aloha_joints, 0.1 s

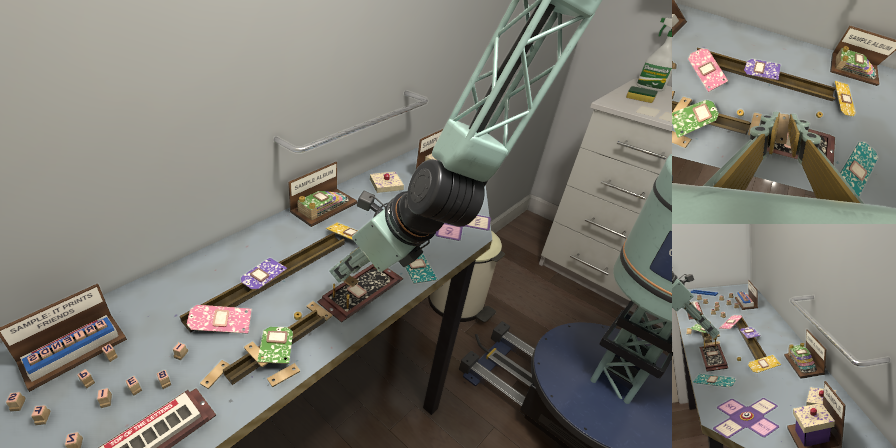R joints 23 51 105 101 -33 -48, 742 -492 92, 2 -59 -81, -99 -10 5, 19. Torso joints 158. Camera 1249 4 726, -56 -58 -59, -72 69 1
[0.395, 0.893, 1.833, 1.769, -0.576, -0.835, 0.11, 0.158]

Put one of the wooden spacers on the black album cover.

[0.395, 0.895, 1.780, 1.931, -0.566, -0.891, 0.08, 0.158]
